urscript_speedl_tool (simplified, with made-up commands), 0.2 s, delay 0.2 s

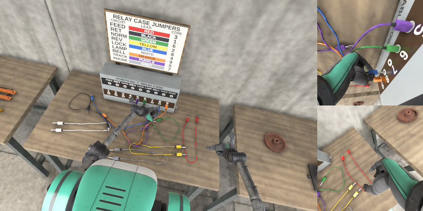R 412 1036 490, -65 67 36, 75 48 45, 27, tips 15 18 124, 15 76 125, 6 43 74, -10 40 66, -21 39 59. L 109 1128 792, 79 20 58, 13 -98 16, 1, tips 12 -35 124, 16 -58 126, 7 -45 63, -10 -42 56, -22 -42 51. Base. Camera 2055, 8 80 59, 99 -11 0

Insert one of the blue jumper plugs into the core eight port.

right: speedl(in_tool([0.000, 0.000, 0.000, 0.00, 0.00, 0.00]), a=5)
right: rq_move(183)
right: set_thumb([0.000, 0.000, 0.000])
right: set_index([0.000, 0.000, 0.000])
right: set_middle([0.000, 0.000, 0.000])
right: set_ring([0.000, 0.000, 0.000])
right: set_little([0.000, 0.000, 0.000])
left: speedl(in_tool([0.020, 0.012, 0.019, 0.00, 0.00, 0.00]), a=5)
left: rq_move(255)
left: set_thumb([0.000, 0.000, 0.000])
left: set_index([0.000, 0.000, 0.000])
left: set_middle([0.000, 0.000, 0.000])
left: set_ring([0.000, 0.000, 0.000])
left: set_little([0.000, 0.000, 0.000])
set_base([0.000, 0.000, 0.00])
